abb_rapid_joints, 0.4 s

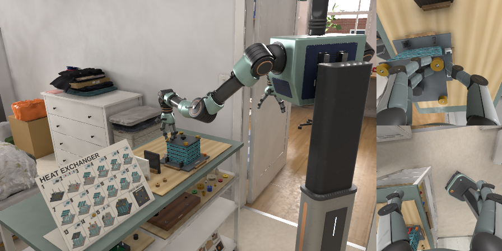R joints 36 -9 77 -9 -113 148, 583 -168 227, -1 0 -100, -83 -56 1, 126, tips 0 -80 143, 12 78 144, -12 79 144. L joints 29 32 63 27 -96 -167, 535 495 153, -1 0 -100, 90 44 -1, 24, tips 0 21 144, 12 -23 145, -12 -17 144. Torso joints 917. Base. Camera -940 847 759, 90 -28 -33, -31 -95 -3
T_ROB_R: MoveAbsJ [35.8,-9.5,76.9,-8.6,-113.1,148.2], vmax, fine, tool0;
T_ROB_R: g_MoveTo 126.1;
T_ROB_R: Set_thumb [0.0,-79.9,142.7];
T_ROB_R: Set_index [11.5,78.5,143.9];
T_ROB_R: Set_middle [-11.5,78.8,143.9];
T_ROB_L: MoveAbsJ [29.3,31.6,63.3,27.3,-96.3,-167.3], vmax, fine, tool0;
T_ROB_L: g_MoveTo 23.6;
T_ROB_L: Set_thumb [0.0,20.7,144.2];
T_ROB_L: Set_index [11.5,-22.5,145.0];
T_ROB_L: Set_middle [-11.5,-17.4,144.4];
Set_torso [916.9];
Set_base [0.0,0.0,0.0];

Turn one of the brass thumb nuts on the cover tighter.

T_ROB_R: MoveAbsJ [35.8,-9.5,77.0,-8.6,-113.1,148.2], vmax, fine, tool0;
T_ROB_R: Set_thumb [0.0,-79.0,143.0];
T_ROB_R: Set_index [11.5,78.8,143.7];
T_ROB_R: Set_middle [-11.5,79.1,143.7];
T_ROB_L: MoveAbsJ [29.2,32.4,64.5,28.3,-97.1,-152.9], vmax, fine, tool0;
T_ROB_L: g_MoveTo 23.9;
T_ROB_L: Set_thumb [0.0,21.0,144.2];
T_ROB_L: Set_index [11.5,-22.4,145.8];
T_ROB_L: Set_middle [-11.5,-16.9,144.4];
Set_base [-0.1,0.0,0.0];
